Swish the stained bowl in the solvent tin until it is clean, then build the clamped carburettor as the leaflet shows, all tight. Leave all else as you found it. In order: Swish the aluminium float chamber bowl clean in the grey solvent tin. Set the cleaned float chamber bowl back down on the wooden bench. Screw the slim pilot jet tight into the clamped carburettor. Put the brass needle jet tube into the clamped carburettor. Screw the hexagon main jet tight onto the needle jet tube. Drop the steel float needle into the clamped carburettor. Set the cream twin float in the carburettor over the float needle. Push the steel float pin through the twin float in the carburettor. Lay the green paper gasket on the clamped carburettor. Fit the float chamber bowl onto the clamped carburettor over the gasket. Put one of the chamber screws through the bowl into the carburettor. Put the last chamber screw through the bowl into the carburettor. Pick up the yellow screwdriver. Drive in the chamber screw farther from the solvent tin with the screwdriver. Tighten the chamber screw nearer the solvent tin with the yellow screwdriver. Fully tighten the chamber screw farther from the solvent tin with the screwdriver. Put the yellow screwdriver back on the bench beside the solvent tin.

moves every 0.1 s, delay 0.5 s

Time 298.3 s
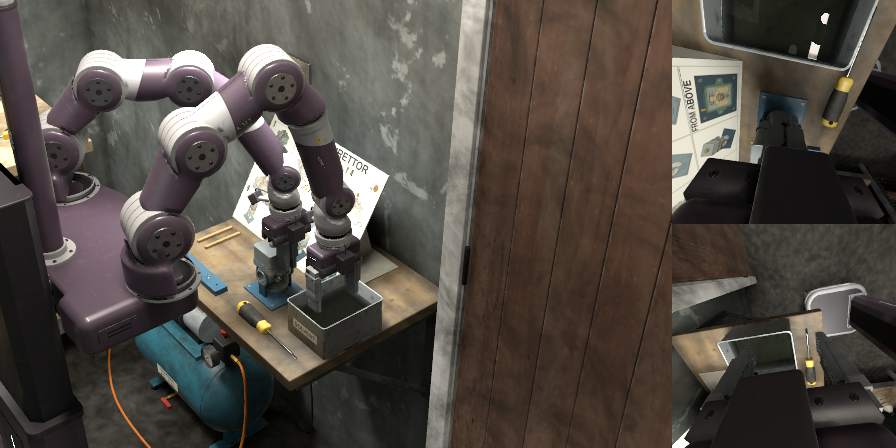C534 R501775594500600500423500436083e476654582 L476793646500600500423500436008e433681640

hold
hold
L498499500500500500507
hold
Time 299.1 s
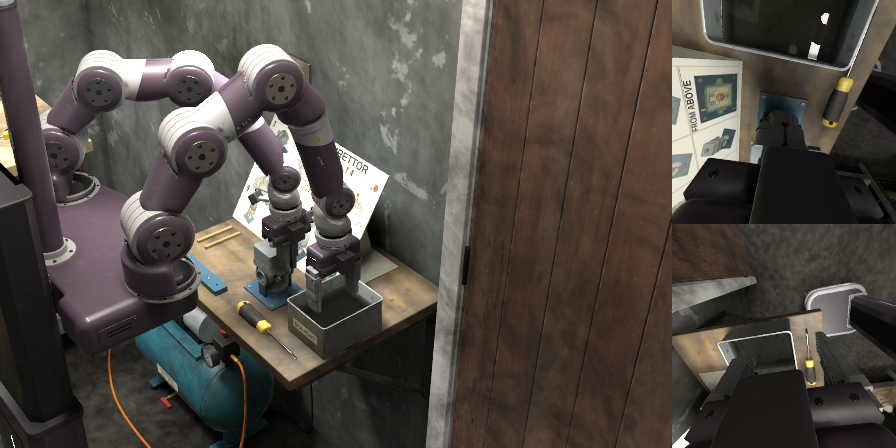C534 R501775594500600500423500436083e476654582 L476793645500600500423500436009e433681640

L499473500
L498465500
L491466504500495500513
L476474510500484500500
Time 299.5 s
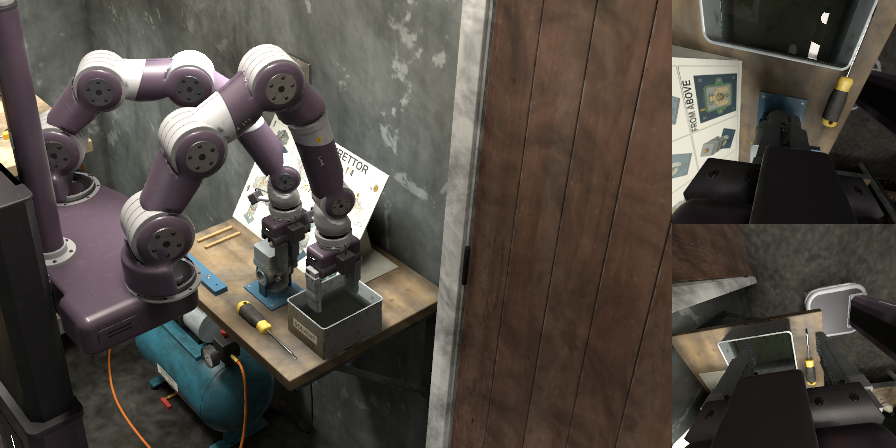C534 R501775594500600500423500436083e476654582 L475793645500600500423500436015e433681640

L462485516499474500515
L454493519499468500500
L450498521500465501500
L450502521500464501500
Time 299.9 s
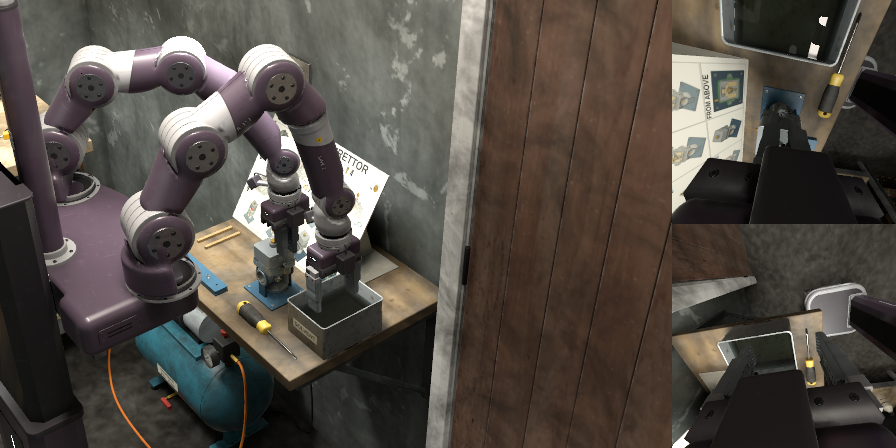C534 R501775594500600500423500436083e476654582 L475781646500600500424500435015e430674640

L454509519500463501500
L460521516500463501500
L467533513500464501500
L473542510500465500500
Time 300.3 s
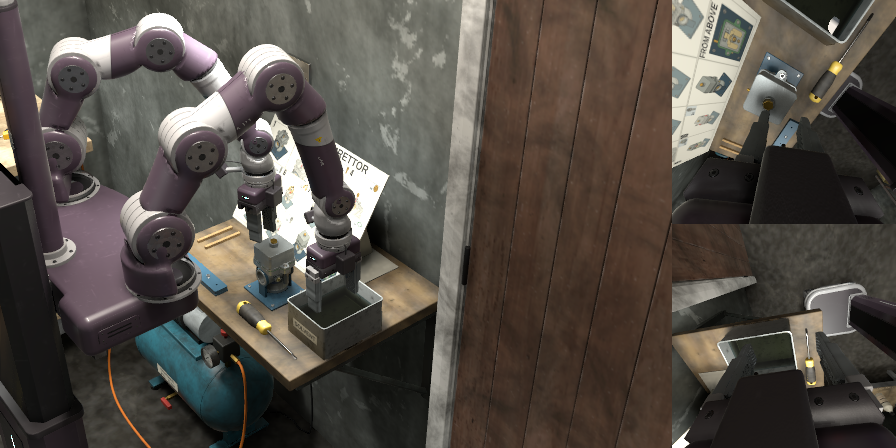C534 R501775594500600500423500436083e476654582 L460776652501600500453500412039e420664643

L477545509500465500500
L479543508500468500500
L482536506500472500500
Re501500500 L486527505501479500500e504524509
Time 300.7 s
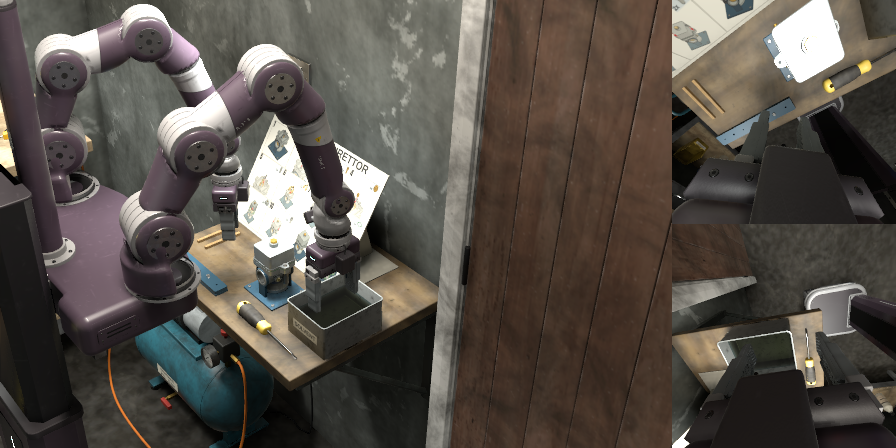C534 R501775594500600500423500436083e476654582 L442782659500600500504500400039e413661648

L490518503501486500500e501517506
Le500508503
L498501500
hold
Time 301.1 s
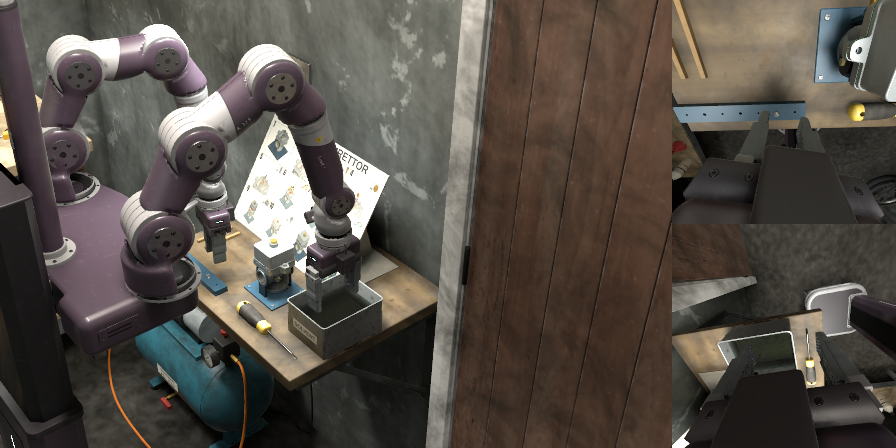C534 R501775594500600500423500436083e476654582 L433800663500600499550499413039e418674655

hold
L499507500500500499497
Re501500500 L499514500500500499496e501514501
Re502500500 L500515500e499516500
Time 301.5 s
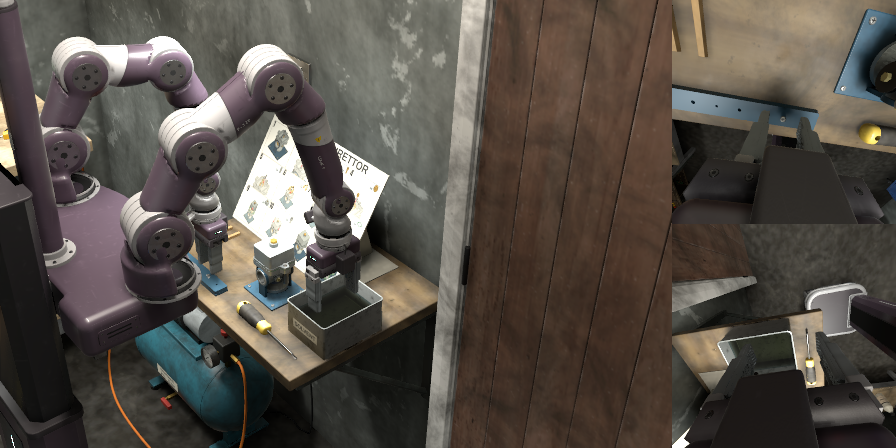C534 R501775594500600500423500436083e476654582 L430807664500600500564500423039e419681658

Re502500501 L499512499500500500497e499513499
L499507499
L499502500500500500497
hold
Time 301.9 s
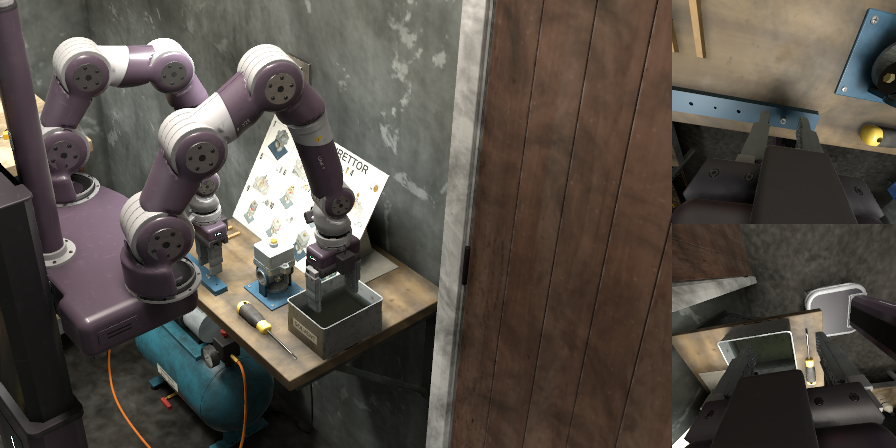C534 R501775594500600500423500436083e476654582 L430809664500600500564500423035e419682658

L499499500500500500497
hold
L499499499500500500497
hold
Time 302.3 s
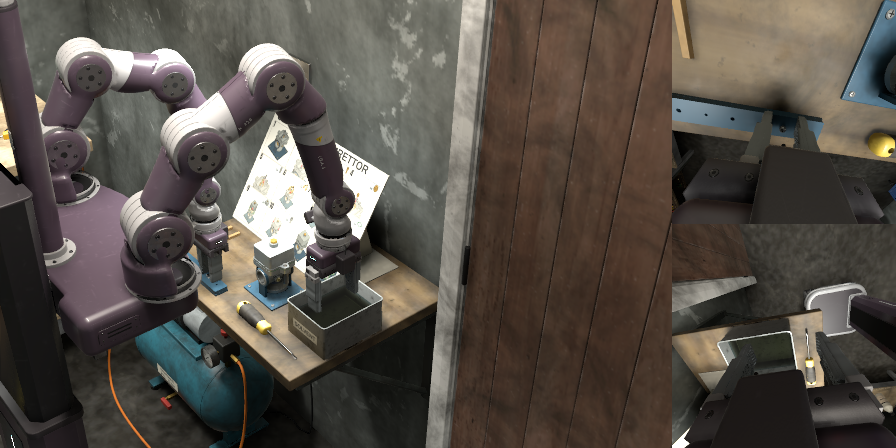C534 R501775594500600500423500436083e476654583 L430814664500600500564500423029e419687658

L499499500500500499497
hold
L499499500500500500497
hold
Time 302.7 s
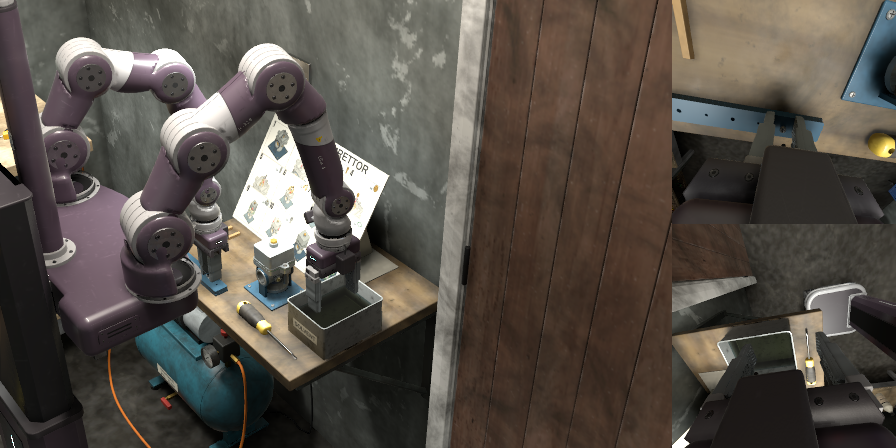C534 R501775594500600500423500436083e476654583 L430813664500600500564500423023e419687658

L499500500500500500497
hold
L499499500500500500497
hold
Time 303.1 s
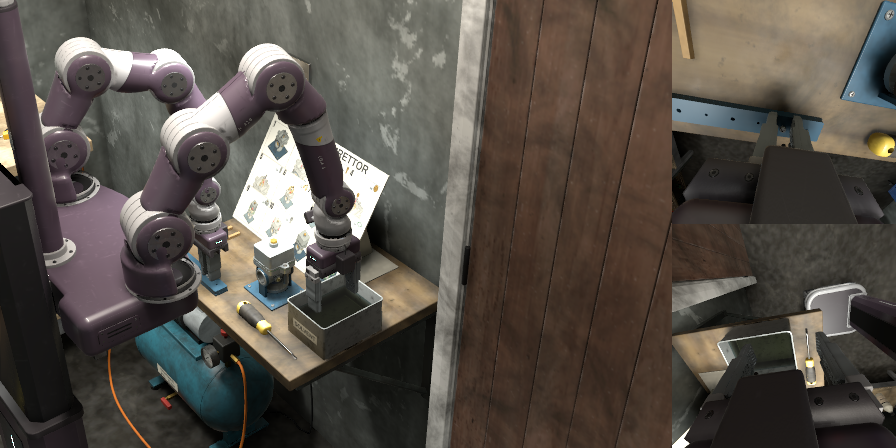C534 R501775594500600500423500436083e476654583 L430813664500600500564500423017e419687658

L499499499500500500497
hold
hold
hold
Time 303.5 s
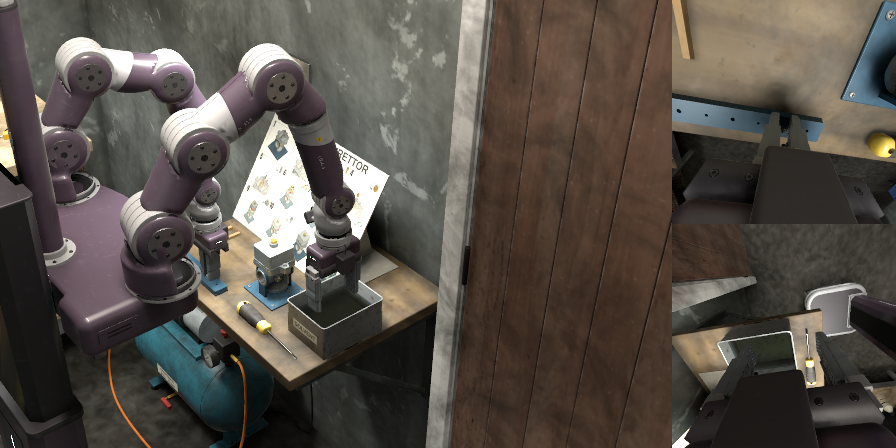C534 R501775594500600500423500436083e476654583 L430813664500600500564500423011e419687658

hold
L500489500500499500500
L501479500500496500500
L504475500500488500500
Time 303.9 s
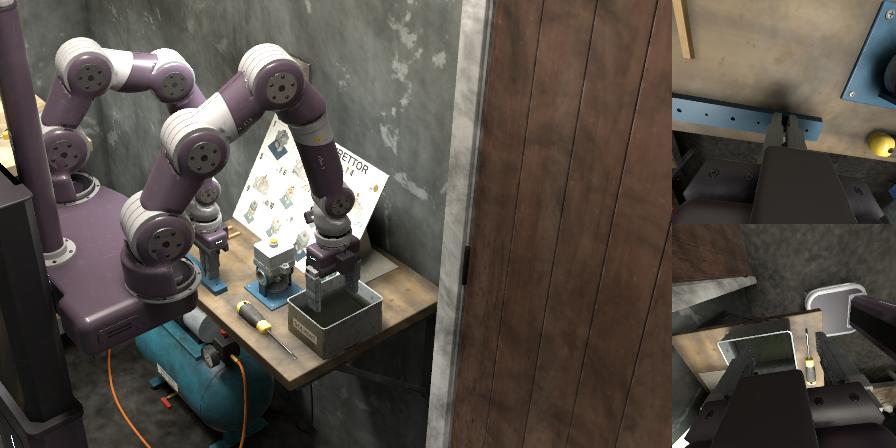C534 R501775594500600500423500436083e476654583 L430813664500600500564500423008e419687658

L506476500500480500500
L508474500500473500500
L511471500500467500500
L512469500499465500500
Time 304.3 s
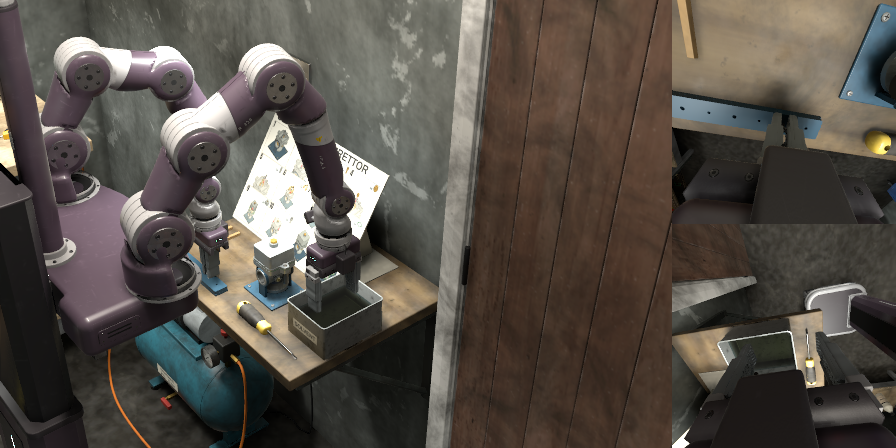C534 R501775594500600500423500436083e476654583 L431810664500600500565500424008e419686658

L513468501499464500500
L517474501500463500500
L522482501500463500500
L528491501500464500500
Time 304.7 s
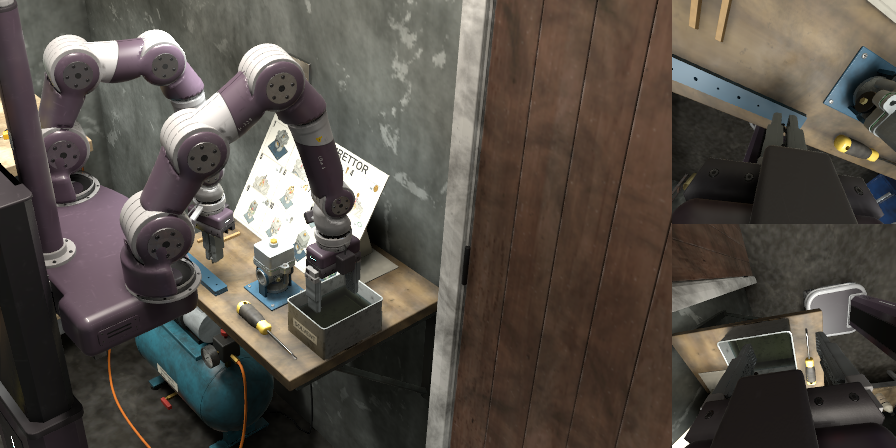C534 R501775594500600500423500436083e476654583 L434800664500600500585500448008e416677656

L531497501499465500500
L531500501500467499500
L527500501500470499500
L521499500500476499500
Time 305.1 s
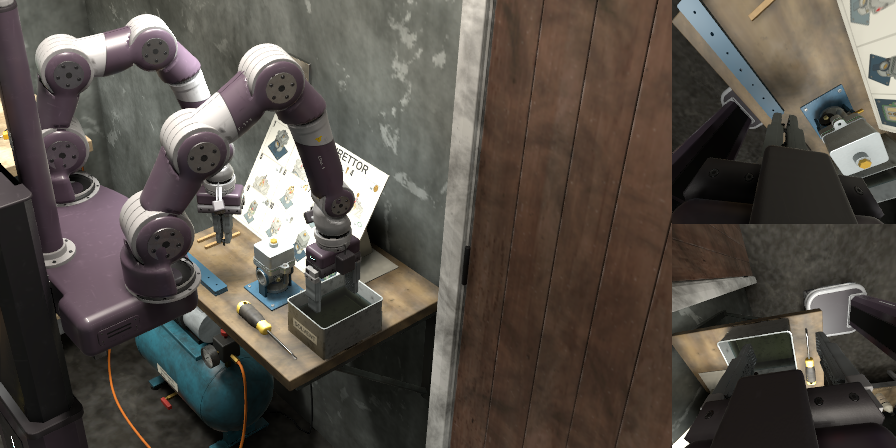C534 R501775594500600500423500436083e476654583 L441788664500600500600500499008e413668653

L514499500500483499500
L507499500500491499500
hold
hold
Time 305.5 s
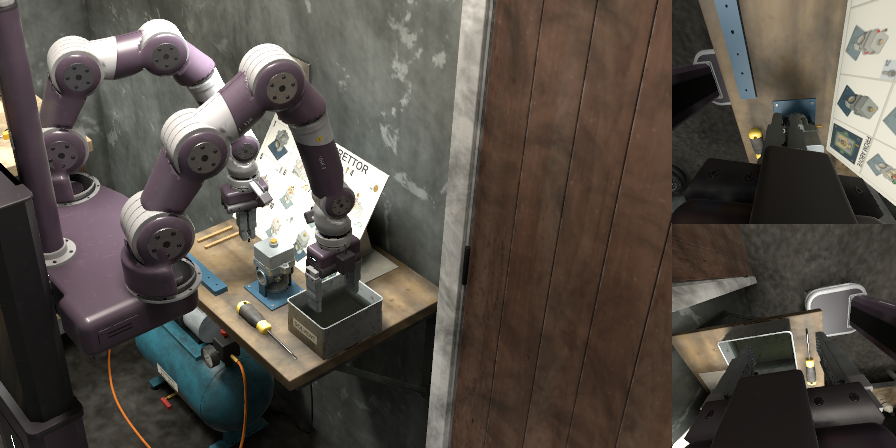C534 R501775594500600500423500436083e476654583 L454787665500600500588500547008e418670652

hold
hold
hold
L498499501
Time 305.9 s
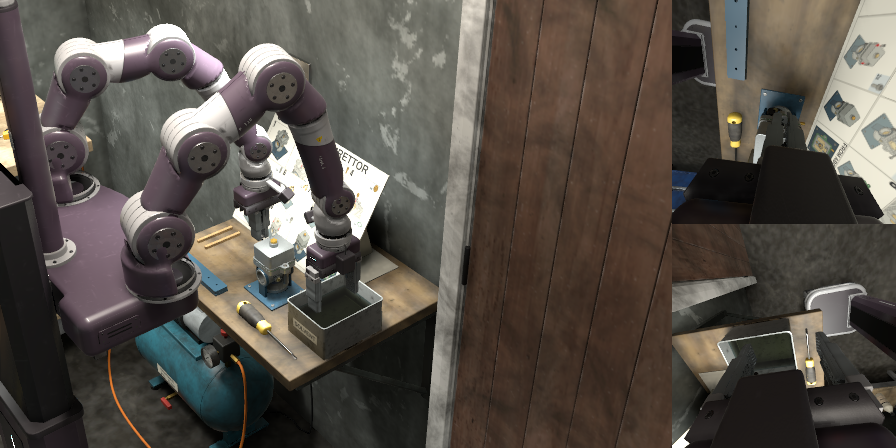C534 R501775594500600500423500436083e476653583 L459787665500600500577500564008e422672652

hold
hold
hold
L499501499
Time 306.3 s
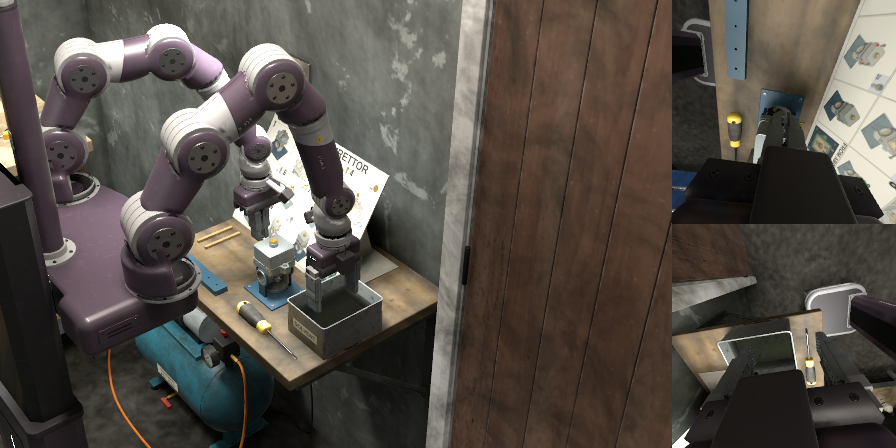C534 R501775594500600500423500436083e476653583 L459787665500600500577500564008e422672652

L500503498
L500504498
L500504498
L500504498
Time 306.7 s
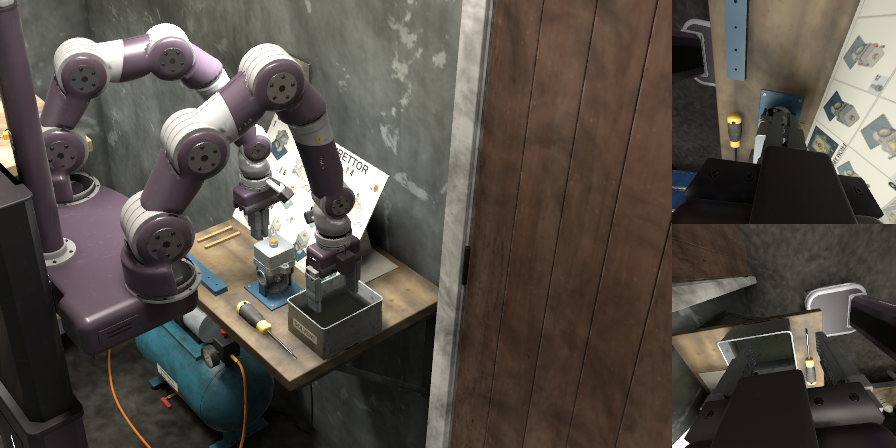C534 R501775594500600500423500436083e476653583 L459787666500600500577500564008e422672652

L499505498
L499505499
L499504500
L499502500500500500500
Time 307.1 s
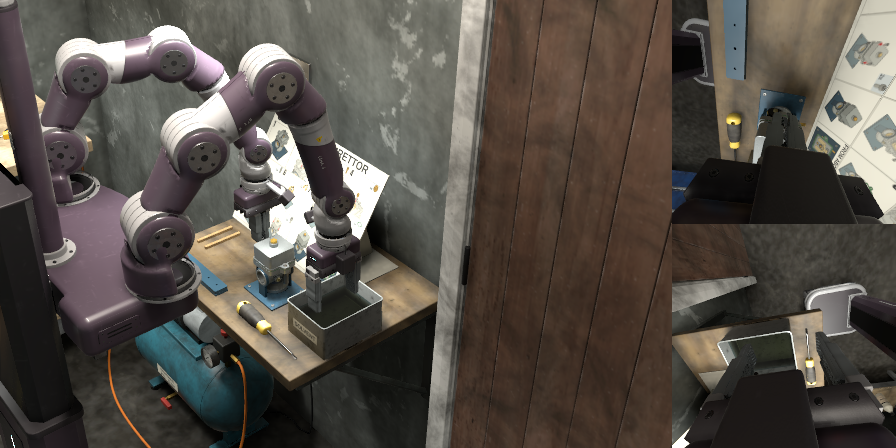C534 R501775594500600500423500436083e476653583 L459788665500600500577500564008e422673652

L499502500
L499502500
L499502500
L499502500
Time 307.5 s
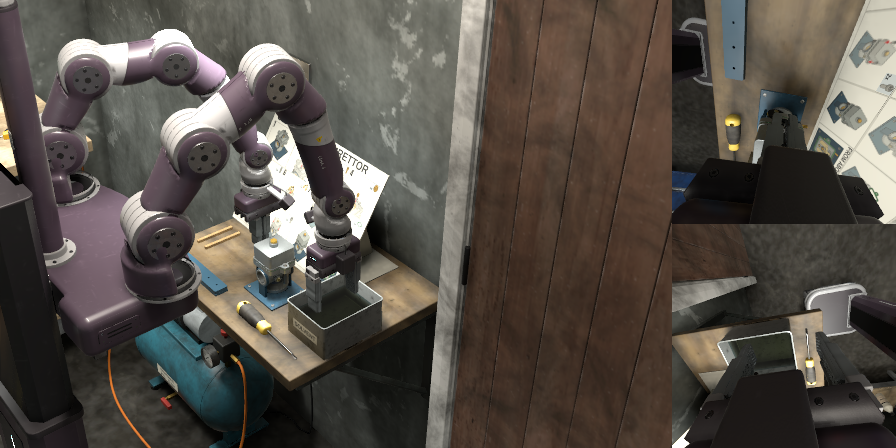C534 R501775594500600500423500436083e476653583 L460791664500600500577500564008e423675652

L499502500
L498502499
L498501499
L499501500
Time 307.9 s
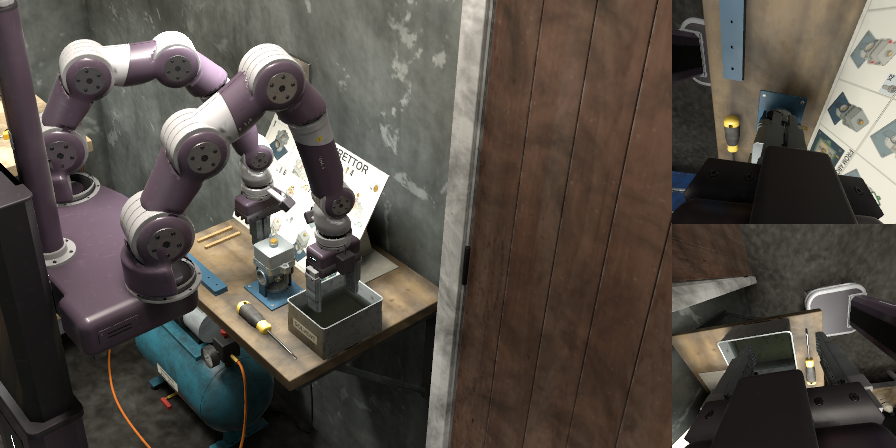C534 R501775594500600500423500436083e476653583 L460792665500600500577500564008e424676652

L499501500
L499501500
hold
hold
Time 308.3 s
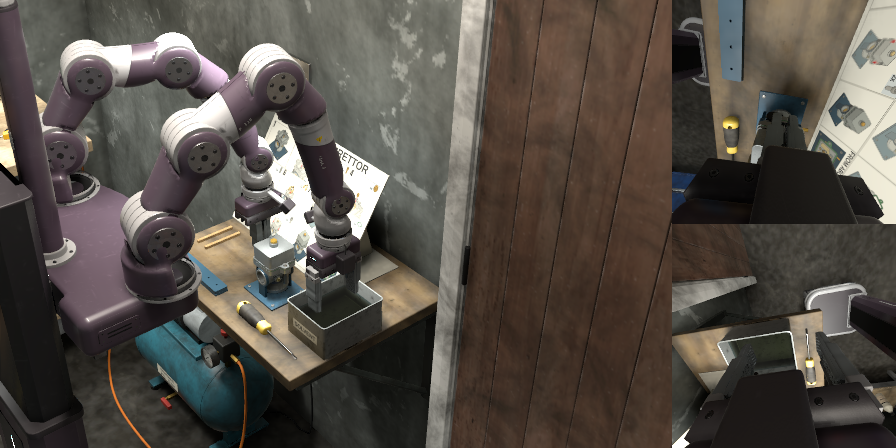C534 R501775594500600500423500436083e476653583 L460793664500600500577500564008e424677652

hold
R504499493 L498499500500500500507
R510499486 L498497500
R516499480 L499488500
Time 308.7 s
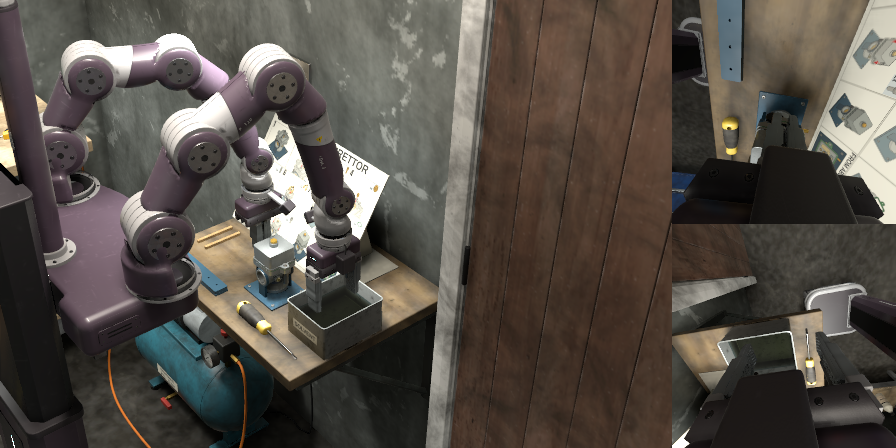C534 R501775594500600500423500436083e476653583 L460794665500600500577500564008e425677652

R518500478 L500476499
R516500480 L499466499
R512499484 L499462498500503500511
R506498491 L499470491501515500500
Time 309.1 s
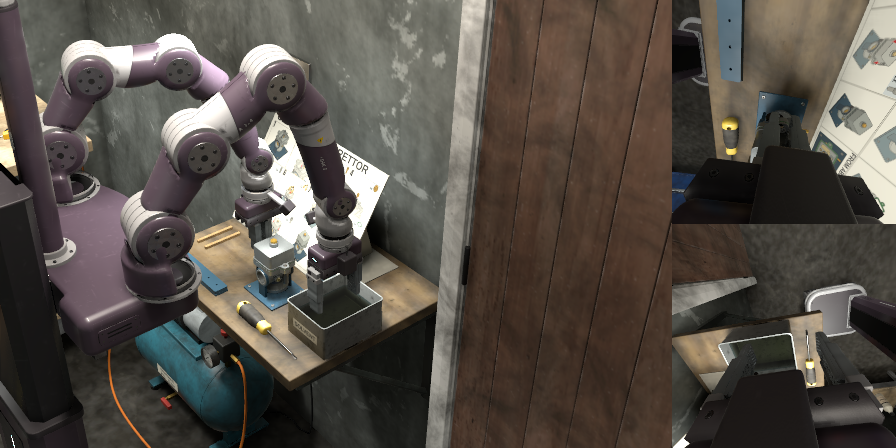C534 R503775592500600500423500436083e477654582 L459794665500600500577500564015e425677652

L499482481501528500511
L500493476501535500500
L501498474501537499508
L500500473502538499500
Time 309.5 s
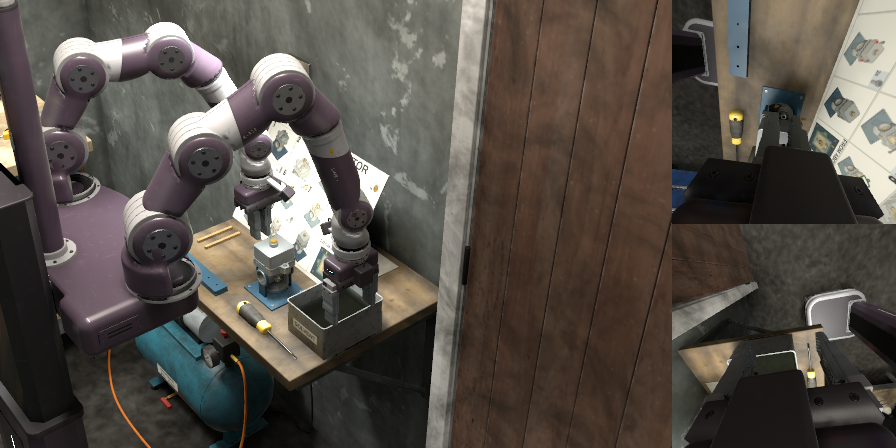C534 R510776584500600501423500436083e480655576 L460783664500600500577500564026e421671651

L500499473502538500500
L500499473502538500500
L500499474502538500500
L500500474502538500500
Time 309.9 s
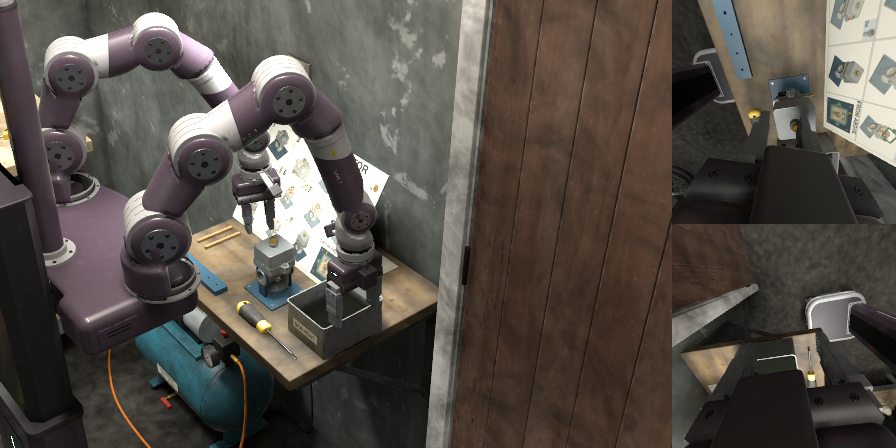C534 R511776583500600500423500436083e481655575 L460777657501600502596498528045e418665646

L500502475502538500503
L500506477502538500500
L500509480502538501500
L500514484503538501500
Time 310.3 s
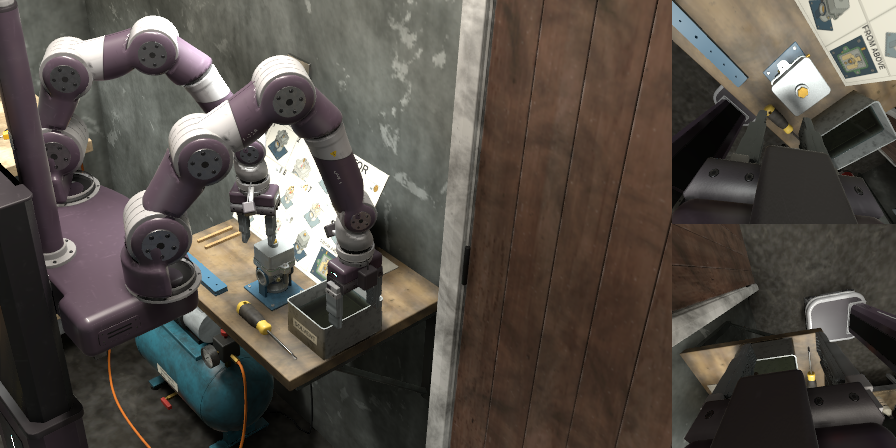C534 R511776583500600500423500436083e481655575 L461777645503600504596498473045e418664639

L500518486504538501500
L499521488504538501500
L499522488503538501500
L499523489503538502500
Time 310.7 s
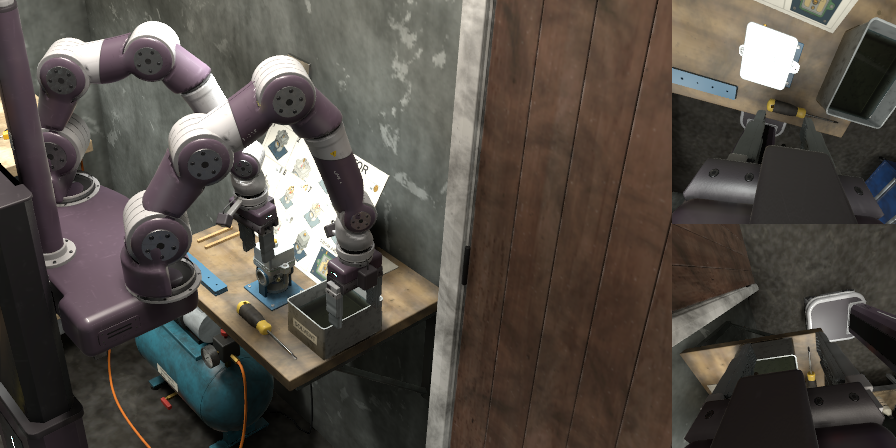C534 R511776583500600500423500436083e481655575 L462779635505600505567500426048e418664633

L499523489504538501500
L500523490504537501500
L499523489504537501500
L499522490503535501500
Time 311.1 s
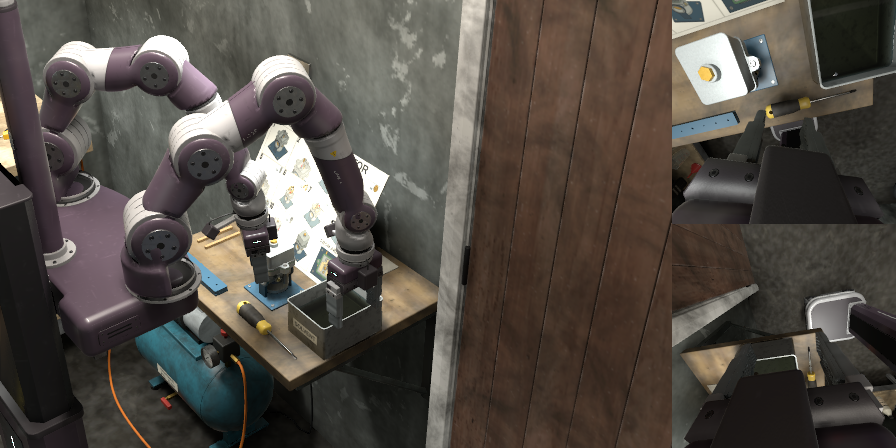C534 R511776583500600500423500436083e481655575 L462787629506600507518506402048e422669628

L499519491503532501500
L499514493503525500500
L499510494502518500500
L499505497501509500500
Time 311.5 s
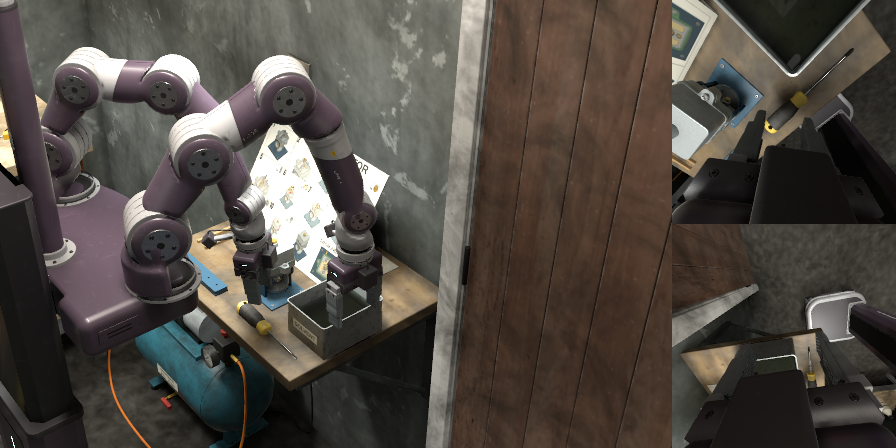C534 R511776583500600500423500436083e481655575 L463797625508599509463511408048e427676624

hold
hold
hold
hold
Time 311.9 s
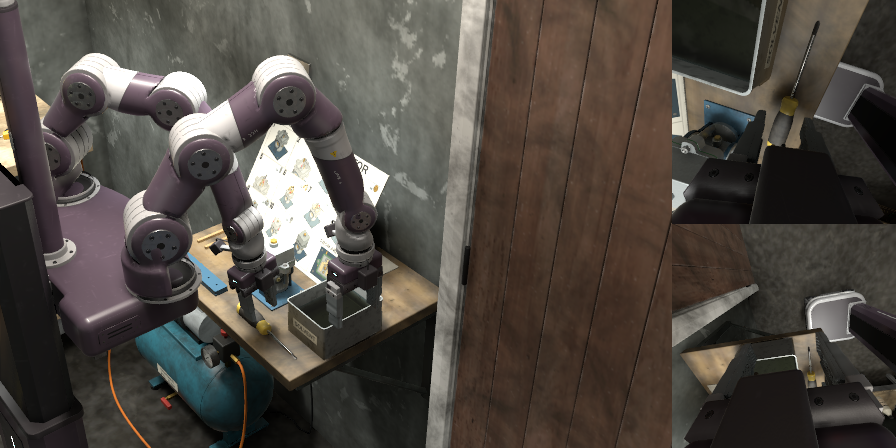C534 R511776583500600500423500436083e481655575 L463805621510599509428514432048e430683621

L499509501500501500494
L499520501500503500500
L499523501
L499518501
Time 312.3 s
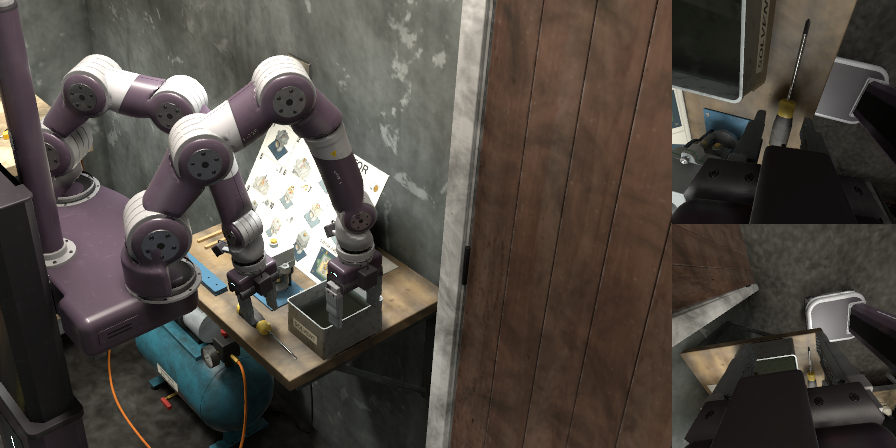C534 R511776583500600500423500436083e481655575 L463806621510599509425514435048e430684620

L499510501
L498503500
hold
hold
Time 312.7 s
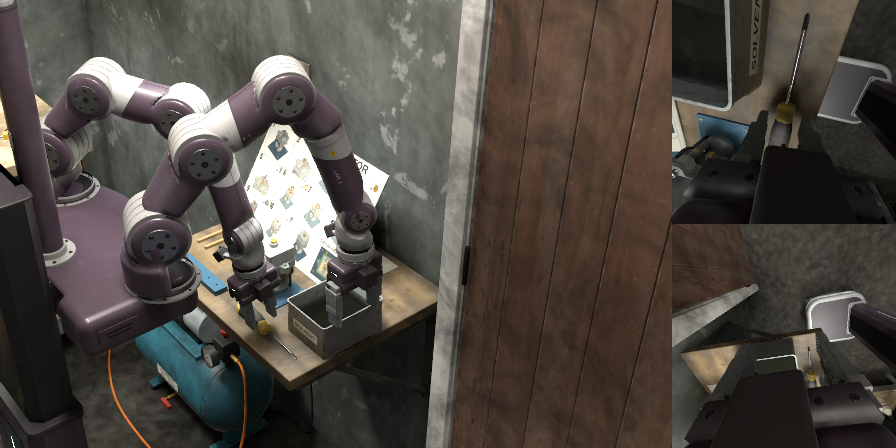C534 R511776583500600500423500436083e481655575 L463811621510599509423514437042e431688620

hold
L499499500499500500460
L499499500499500500460
L499500500500500500471
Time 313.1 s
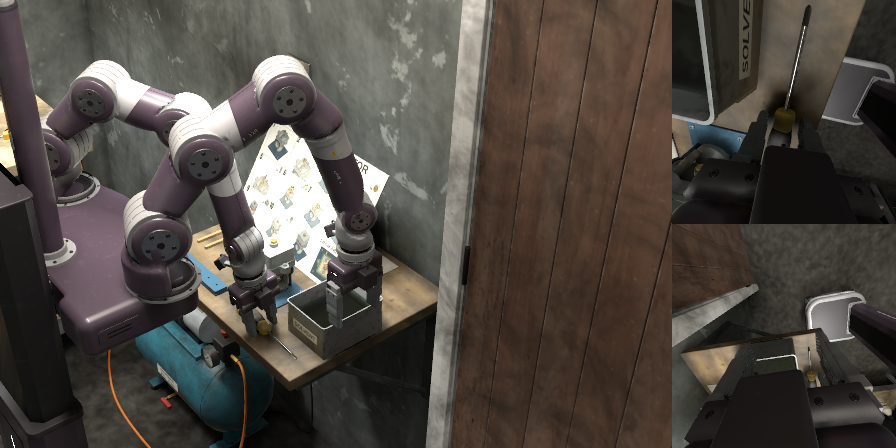C534 R511776583500600500423500436083e481655575 L463815621510599509423514437042e432693620

hold
hold
hold
hold
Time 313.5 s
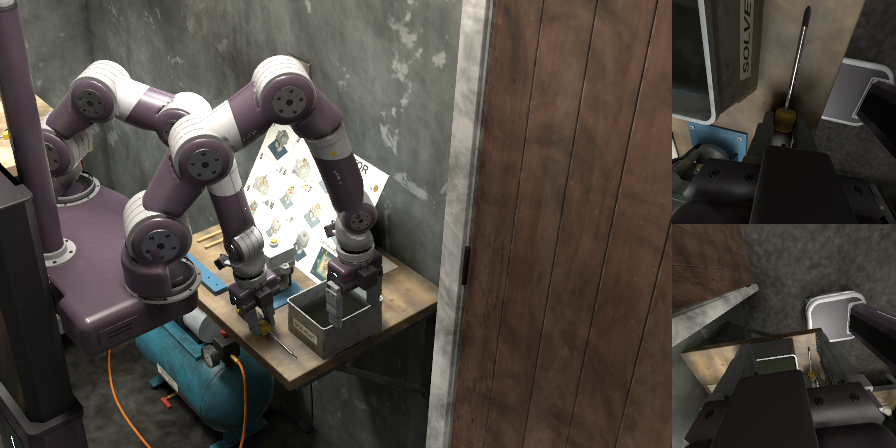C534 R511776583500600500423500436083e481655575 L463815621510599508423513437028e432693620

hold
L499488500
L499474500
L499460500
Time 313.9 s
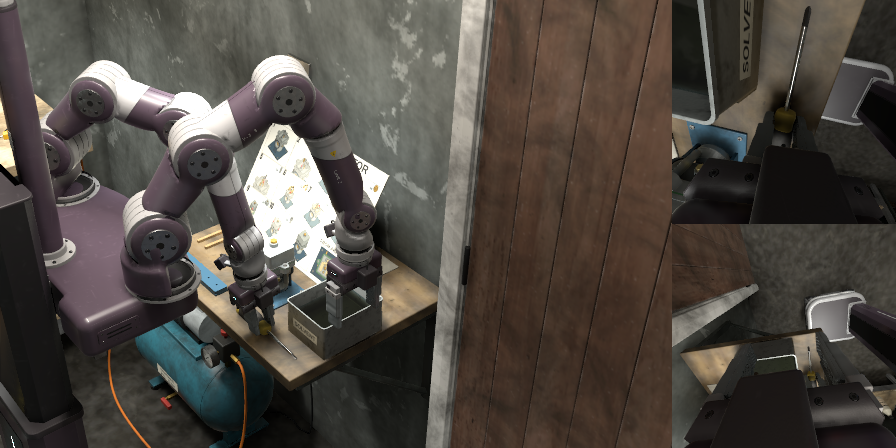C534 R511776583500600500423500436083e481655575 L463815621510599509423513437028e432693620

L498451501
L498445501e483455504
L498444501500498500500
L496451503499489501500
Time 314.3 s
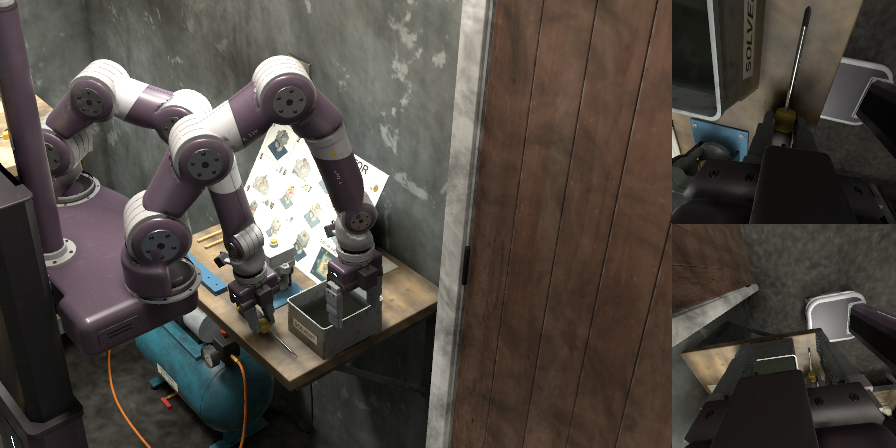C534 R511776583500600500423500436083e481655575 L463812621511599508423514437028e432692620

L493461506498479502500
L491478509496470502500
L490491510495464501500
L490498511494462501500
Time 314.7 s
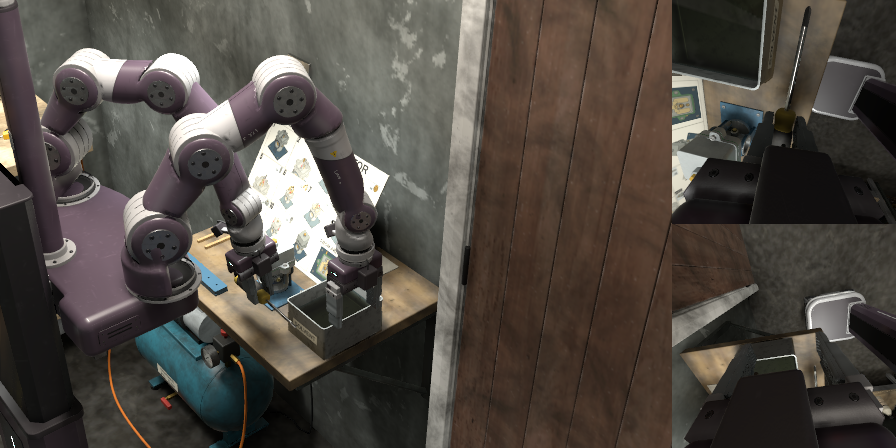C534 R511776583500600500423500436083e481655575 L463792621511599508424514437028e427675622

R498499501500499500494 L490499511494462500500
R492497506502493501500 L490500511494463500500
R485495513505486502489 L490500511495462500500
R478493521508477503500 L490499510496463500500
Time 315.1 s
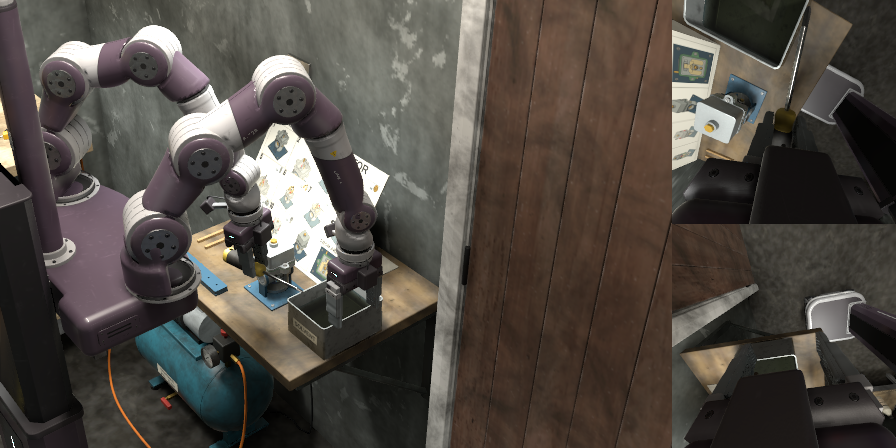C534 R511776583500600500423500436083e481655575 L460778624507600507448510415028e420662624

R472491526511471504490 L490499511497463499500
R467490529513466504500 L492499511496463493500
R466489531514465504500 L494498511496463486500
R468489528513468503500 L495497509495468483500
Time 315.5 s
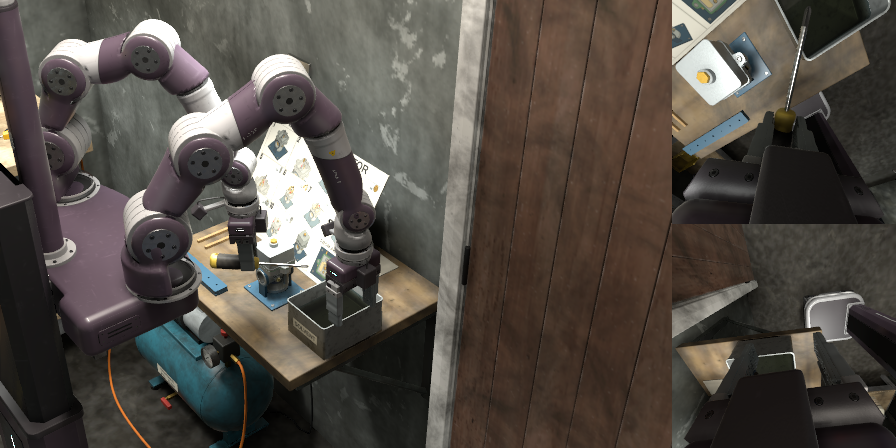C534 R509775584499600502428501431067e481655575 L457779628504600502501502400028e419661629

R472490524512473502500e496498502 L497497508495473482500e468504504
R476492521512476501500e500498503 L498497509495476483500e454514502
R481494517510482500500 L497498507496482488500
R487495512507488500500 L496499506497488493500
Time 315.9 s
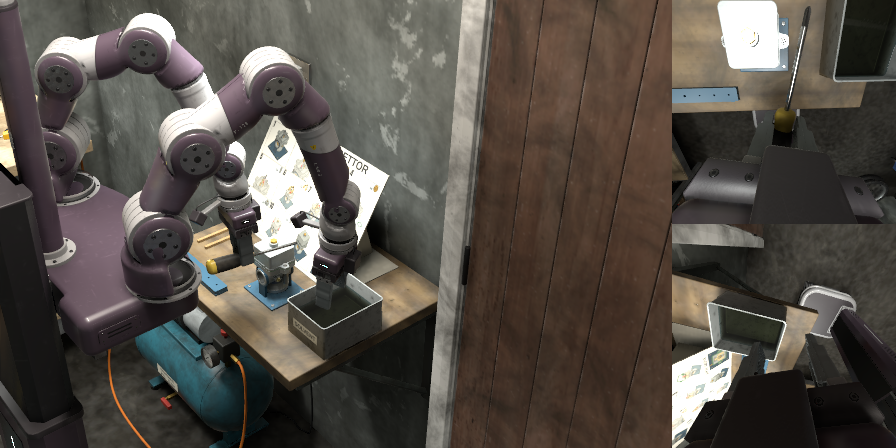C534 R498772595490598515463511408057e477652576 L454779633510599499553494416028e417660632

R490496508505491500500 L497500503497491496500e492503501
R491497507505492500500 L499499501496492496500e500498501
R491497507505492500500 L498499501496492496500
R490497508505492500500 L498499502496492496500
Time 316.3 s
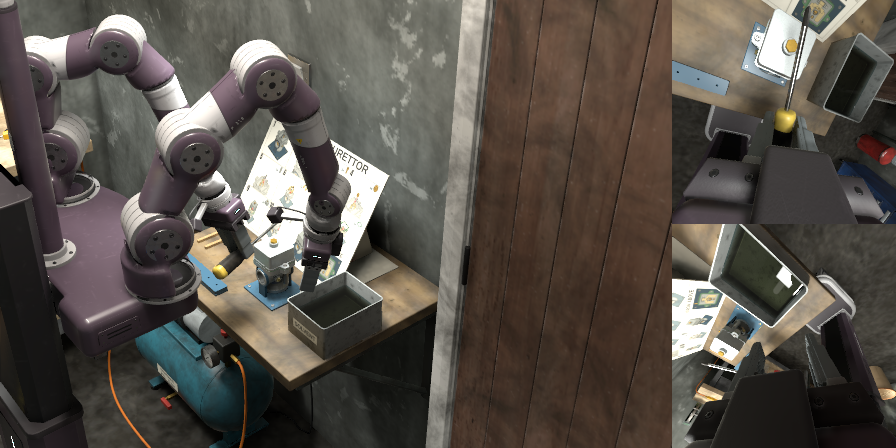C534 R487769605480595526499526403057e473650579 L453778636534594501578472443028e403661634

R490496508505491499500 L497498503496492496500e503497502
R489495509506490499500 L497498504496490495500
R481493516511483498500 L496498506489483493500e512495507
R471491525517474496500 L494499508479475491500
